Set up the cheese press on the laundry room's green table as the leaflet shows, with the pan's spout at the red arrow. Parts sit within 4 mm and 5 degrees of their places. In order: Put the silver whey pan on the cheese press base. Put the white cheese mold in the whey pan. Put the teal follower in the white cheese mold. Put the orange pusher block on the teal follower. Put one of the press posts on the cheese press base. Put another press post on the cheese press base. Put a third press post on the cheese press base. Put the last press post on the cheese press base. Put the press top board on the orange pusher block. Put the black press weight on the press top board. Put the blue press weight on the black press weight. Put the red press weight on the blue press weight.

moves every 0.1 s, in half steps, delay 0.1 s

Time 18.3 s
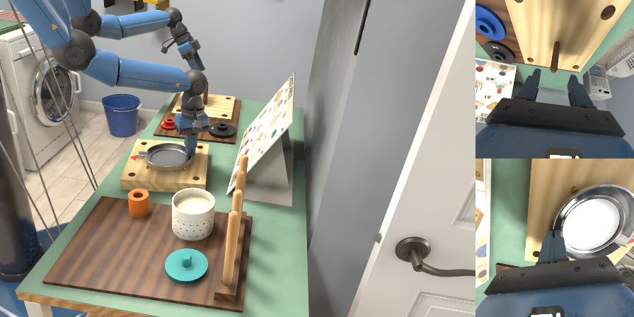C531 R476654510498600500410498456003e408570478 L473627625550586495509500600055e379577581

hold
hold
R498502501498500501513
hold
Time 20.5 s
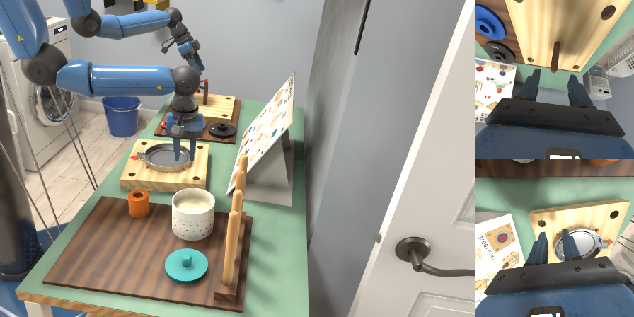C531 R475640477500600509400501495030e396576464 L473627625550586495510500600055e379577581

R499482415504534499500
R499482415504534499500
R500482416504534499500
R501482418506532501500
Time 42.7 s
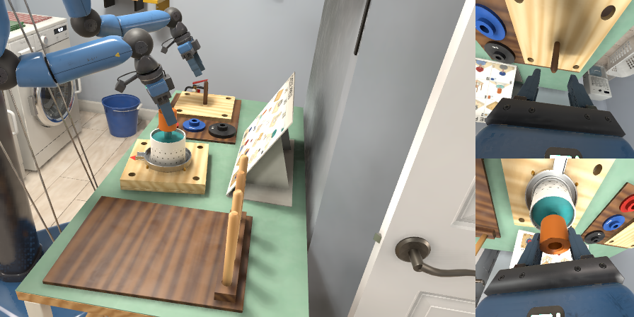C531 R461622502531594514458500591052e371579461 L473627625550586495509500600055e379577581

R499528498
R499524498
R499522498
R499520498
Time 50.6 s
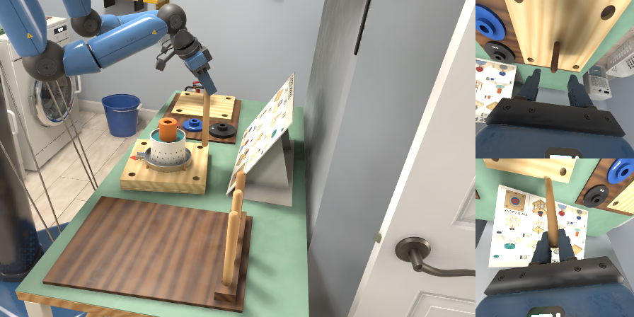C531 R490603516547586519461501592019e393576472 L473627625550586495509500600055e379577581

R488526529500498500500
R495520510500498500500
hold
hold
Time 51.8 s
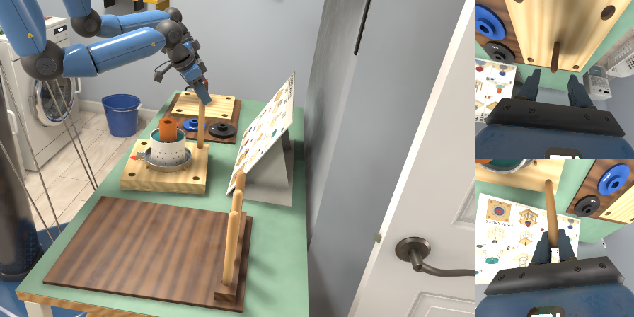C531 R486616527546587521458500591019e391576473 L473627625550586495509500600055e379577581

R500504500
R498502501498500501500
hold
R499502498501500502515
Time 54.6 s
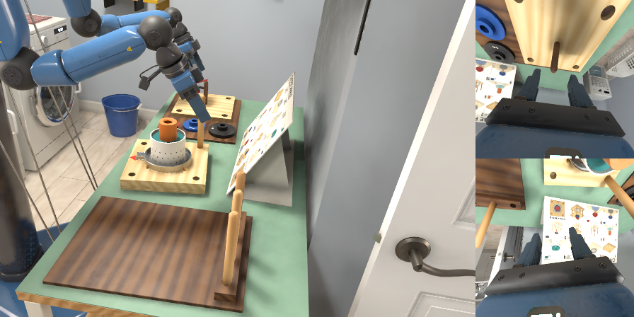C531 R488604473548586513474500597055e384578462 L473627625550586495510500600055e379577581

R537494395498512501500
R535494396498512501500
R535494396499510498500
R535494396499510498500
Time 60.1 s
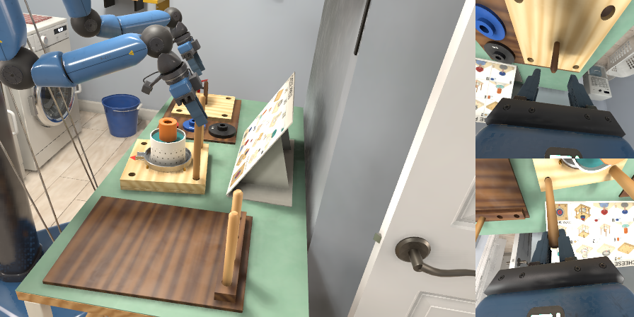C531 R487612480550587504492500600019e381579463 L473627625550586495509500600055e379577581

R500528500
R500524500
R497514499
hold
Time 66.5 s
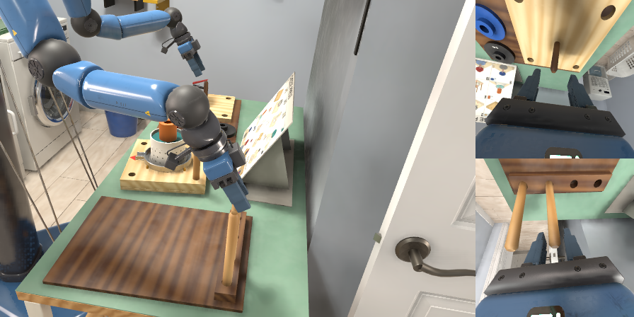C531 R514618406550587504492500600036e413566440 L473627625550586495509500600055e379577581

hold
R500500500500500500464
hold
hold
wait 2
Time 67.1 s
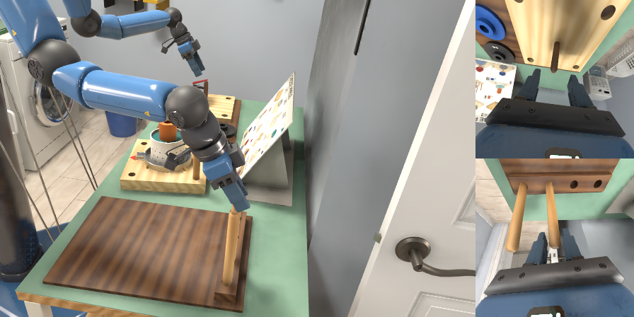C531 R514619406550587504492500600025e413566440 L473627625550586495509500600055e379577581

hold
hold
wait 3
R500476500
R498450501
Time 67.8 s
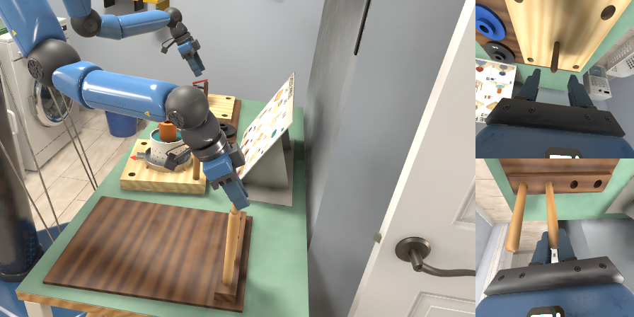C531 R513618406550587504492500600019e413566440 L473627625550586495509500600055e379577581

R494434506
R487430516500498500500
R465446545500492500500
R443470570500488500500
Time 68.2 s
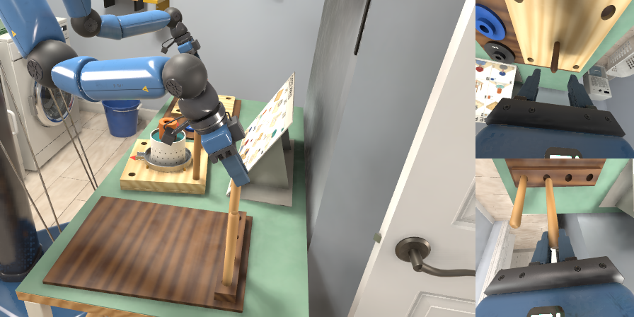C531 R511604408550587504491501600019e412567441 L473627625550586495509500600055e379577581

R432488582502486499500
R430496586502484499500
R428500587501484502500
R430500586501484502500
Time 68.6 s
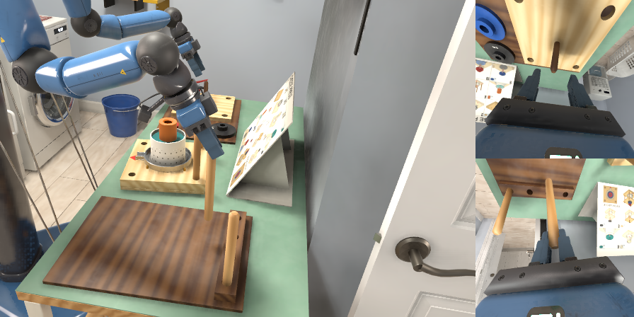C531 R496601427549586509480501598019e399574449 L473627625550586495509500600055e379577581

R431500585500484500500
R430500586500484500500
R428500587501484502500
R430500586503484501500
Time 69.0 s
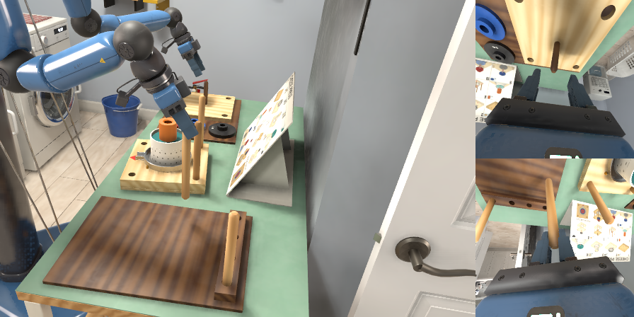C531 R481601445548587515469501595019e384578458 L473627625550586495509500600055e379577581

R430500586502484499500
R430500586500484500500
R430500586501486502500
R430498586501486502500
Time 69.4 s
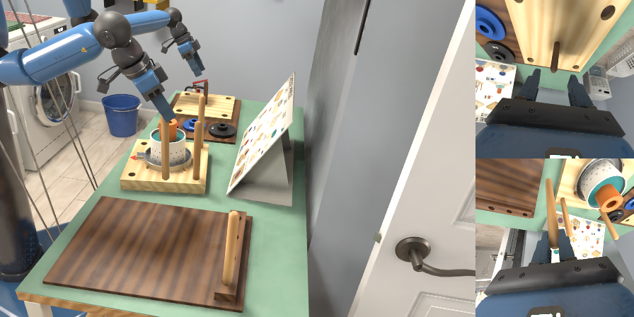C531 R465601464546587520458501591019e367579462 L473627625550586495509500600055e379577581

R429498585502484499500
R429500585502484499500
R431500585500484500500
R434500589501484502500
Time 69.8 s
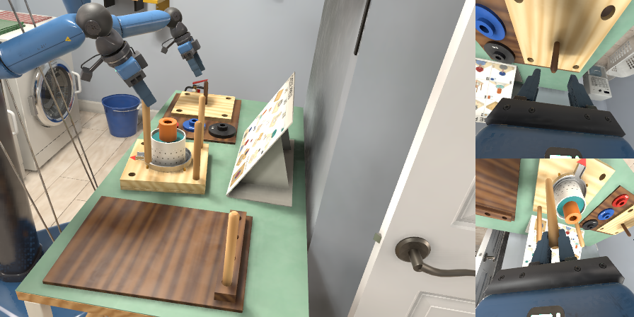C531 R452600481544587524450501586019e351577460 L473627625550586495509500600055e379577581

R439500593501484502500
R448500596501484502500
R465498604502482499500
R483502606502482499500
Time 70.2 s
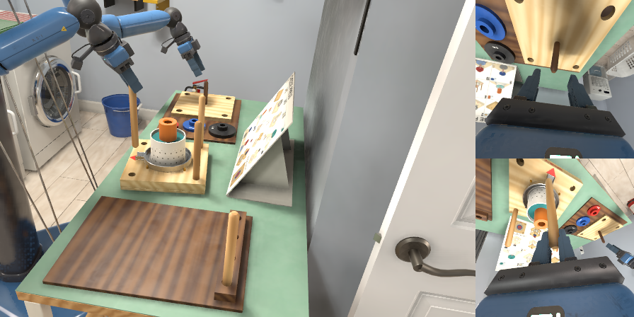C531 R437600504540587530439501579019e348575449 L473627625550586495509500600055e379577581

R503514603501484502500
R515526593501488502500
R513536561500492500500
R506540527
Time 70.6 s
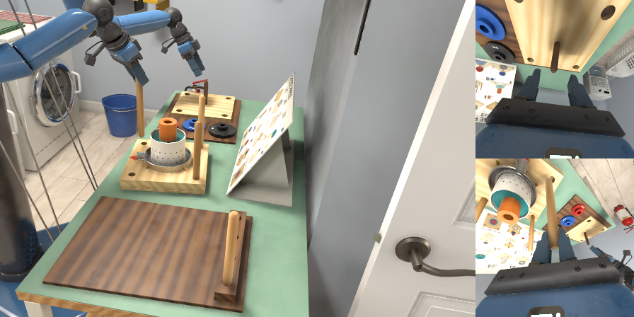C531 R438604524536587534431501572019e361578452 L473627625550586495509500600055e379577581

R501526509
hold
R499500498
L500500500
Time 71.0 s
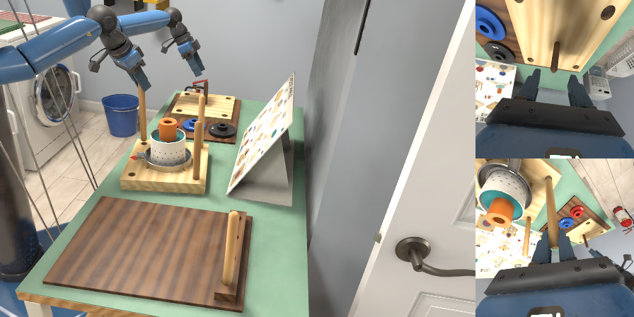C531 R438608526536587534430501571019e362578452 L473627625550586495509500600055e379577581

hold
hold
R501500502
R503500501
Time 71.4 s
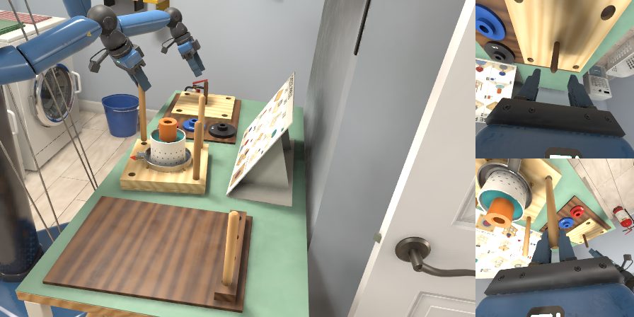C531 R438609526536587534430501572019e362578452 L473627625550586495509500600055e379577581

hold
hold
hold
R498514501
R497528499501498502500
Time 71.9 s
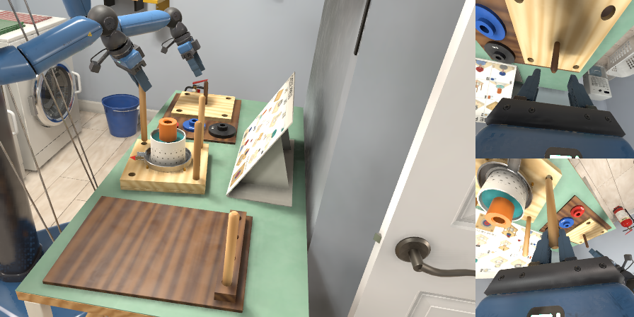C531 R439609526536587534430501572019e362578453 L473627625550586495509500600055e379577581

R497530499
R499528498
R499528498
R500524500
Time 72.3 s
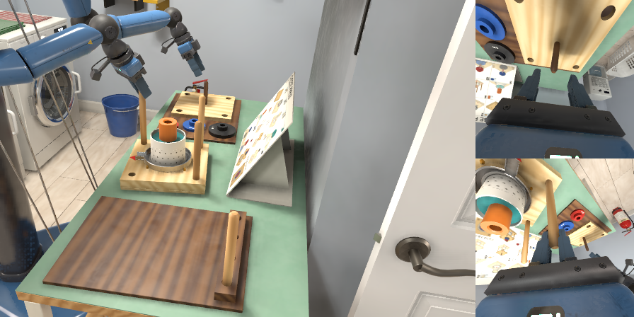C531 R439615526535587535429500571019e361578452 L473627625550586495509500600055e379577581

R500514500
hold
hold
R500502500500500500515
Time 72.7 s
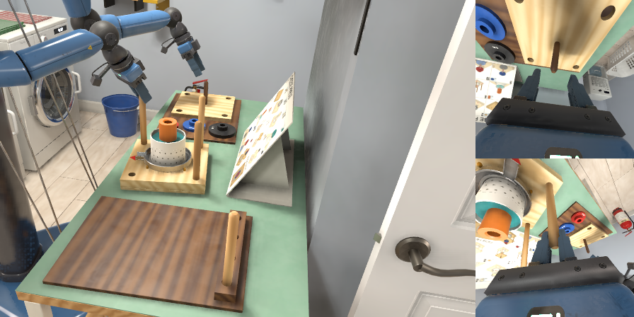C531 R439618526535587535429500571019e361578451 L473627625550586495509500600055e379577581

hold
hold
hold
hold
hold
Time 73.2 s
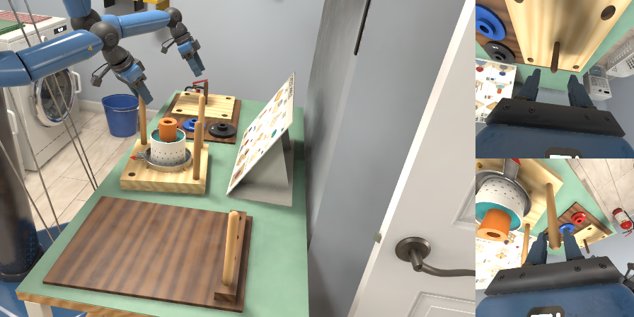C531 R439619526535587535429500571034e361578451 L473627625550586495509500600055e379577581

hold
hold
hold
R482492483
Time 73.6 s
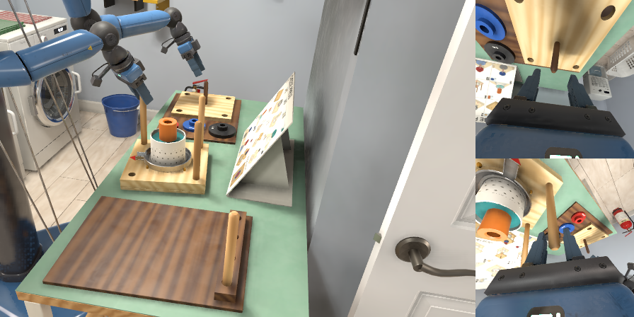C531 R439618526535587535429500571034e361578451 L473627625550586495509500600055e379577581

R463482462
R454474440500502500500
R457470423500504500521
R490476411500506500500
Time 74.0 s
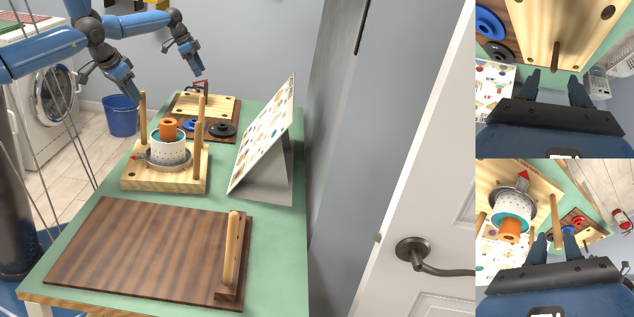C531 R432615519535587535430500571034e353576445 L473627625550586495510501600055e379577581

R527484406500508500500
R549490406500510500500
R557494408500512500500
R560492409499512498500
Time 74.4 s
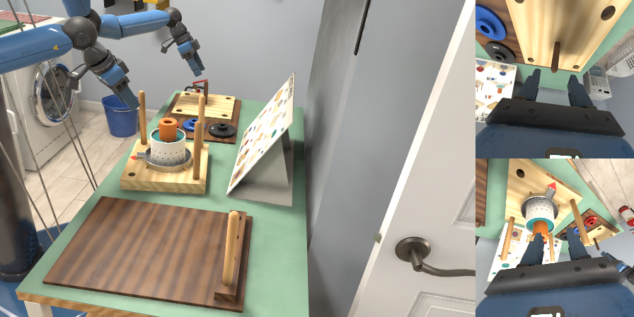C531 R436611496538587533435499576053e340573448 L473627625550586495510500600055e379577581

R559492407497512499500
R559492404498512501500
R559494404500512500500
R559492404499512498500
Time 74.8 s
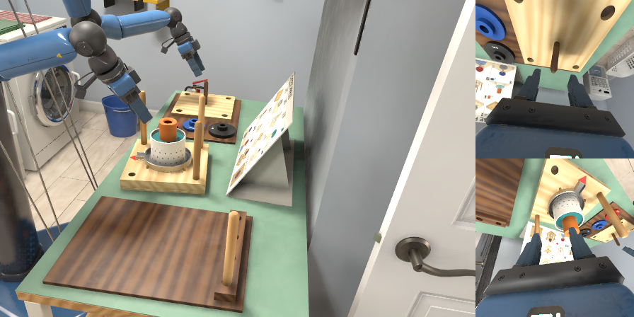C531 R449609475540587529442500581055e346576462 L473627625550586495509500600055e379577581

R558492405497512499500
R559492407498512501500
R559492407500512500500
R558492405500512500500
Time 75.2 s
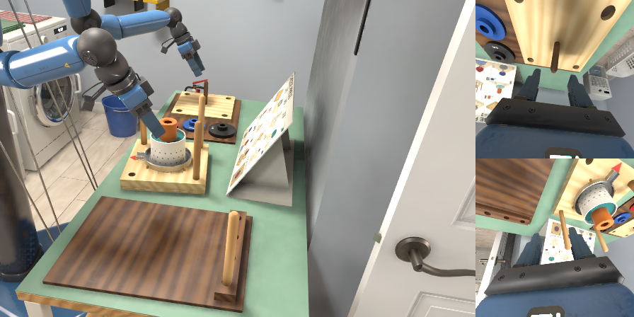C531 R461607455543587526449500586055e361579465 L473627625550586495509500600055e379577581

R558492405498512501500
R556490406498512501500
R556490406499510498500
R556492406499510498500
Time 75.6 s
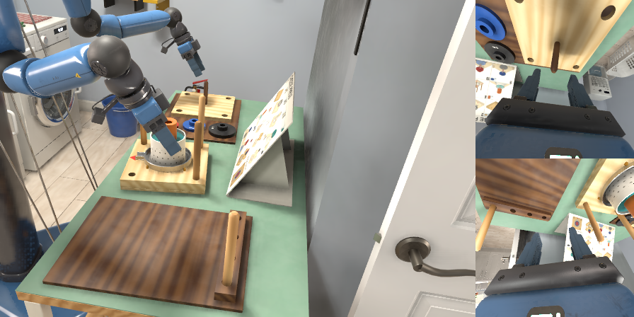C531 R474605434545587522456499590055e379579458 L473627625550586495510500600055e379577581

R555492409498512501500
R555490409498512501500
R554490407500512500500
R554492407499512498500
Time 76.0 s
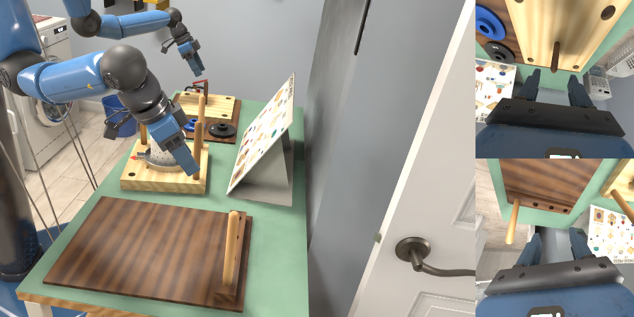C531 R486604413546587518464500593055e394575447 L473627625550586495510500600055e379577581

R556492406499512498500
R555494412500512500500
R553500420498510501500
R545512444497506499500
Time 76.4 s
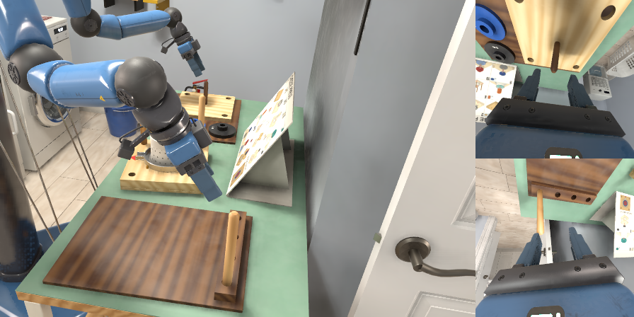C531 R499603393548587515472499596055e407567434 L473627625550586495510500600055e379577581

R532520472499504498500
R516514492
R504504499
hold
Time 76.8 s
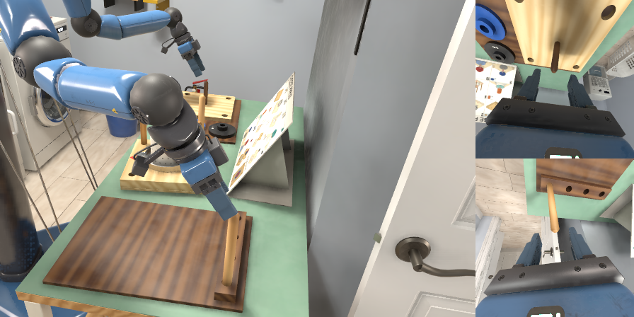C531 R505606387548586513474500597055e413562428 L473627625550586495509500600055e379577581

hold
hold
hold
R511516502500500500481
R520534506
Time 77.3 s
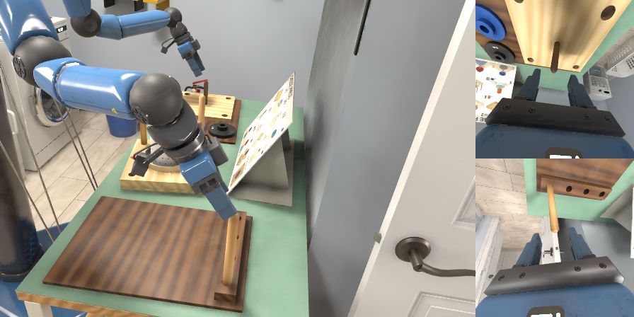C531 R505606387549586513474500597055e413562429 L473627625550586495509500600055e379577581

R524544508
R526546507
R523538506
R515526505
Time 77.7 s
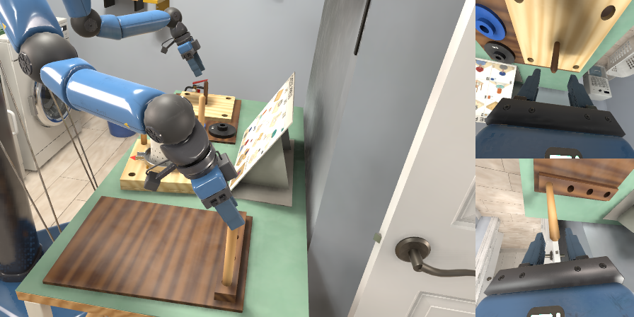C531 R510615388548586513474500597036e417559428 L473627625550586495509500600055e379577581

R507512500
hold
R498500501
hold
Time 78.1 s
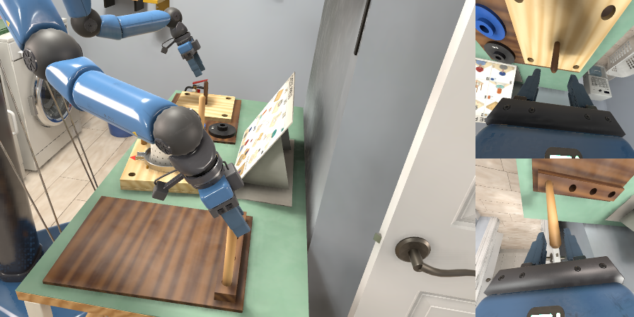C531 R512619389549586513474500597036e419558427 L473627625550586495509500600055e379577581

hold
hold
R500498500500502500464
hold
hold
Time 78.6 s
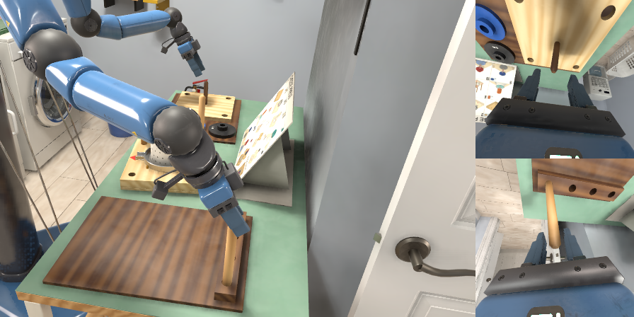C531 R512619389549586513475500597036e419558428 L473627625550586495509500600055e379577581

hold
hold
R500500500
hold
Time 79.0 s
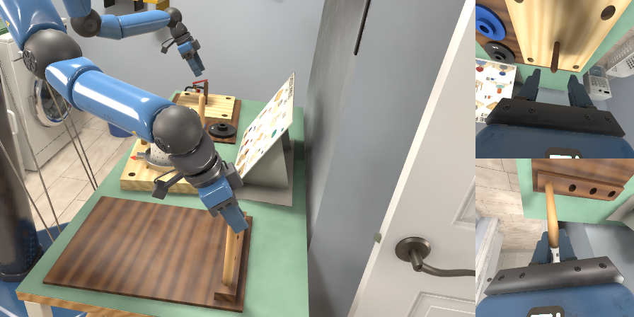C531 R512618389549586513475500597019e419558428 L473627625550586495509500600055e379577581

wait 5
R499500498
hold
hold
hold
R500478500
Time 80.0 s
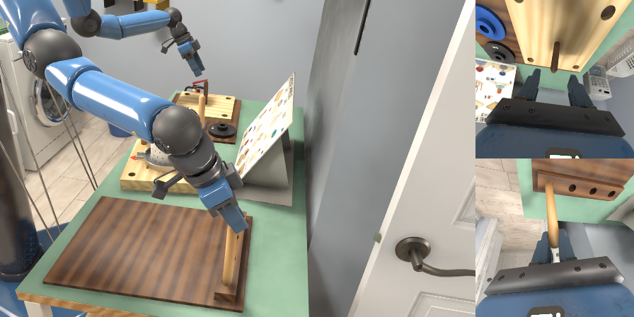C531 R512618389549586513475500597019e419558428 L473627625550586495509500600055e379577581

R498456501
R498438501
R494428509
R474440534
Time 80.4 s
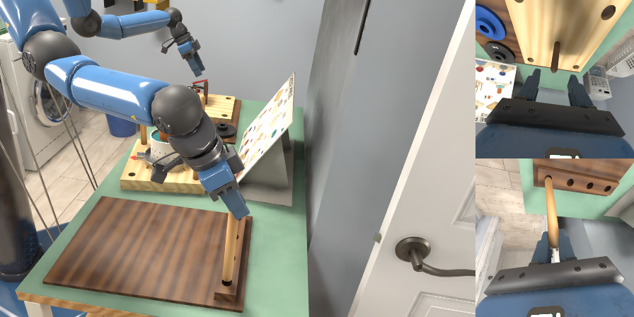C531 R512610389549586512475500597019e418559428 L473627625550586495509500600055e379577581

R451462560
R440484577500498500500
R436496582
R435502583
